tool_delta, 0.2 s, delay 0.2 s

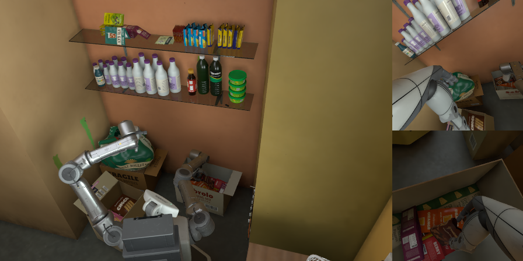R -44 1929 1579, 63 78 5, -76 63 -16, 26, tips 14 21 134, 16 81 136, 7 47 80, -11 43 71. L -398 1285 1324, 0 100 0, 9 0 -100, 104, tips 9 10 133, 25 -112 135, 6 -113 135, -11 -113 131. Camera 2164, -3 67 74, 100 5 0

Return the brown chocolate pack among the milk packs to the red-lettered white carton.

R505447432500500500512t498492500i500508500m500500500r500500499 L500500500500500500500
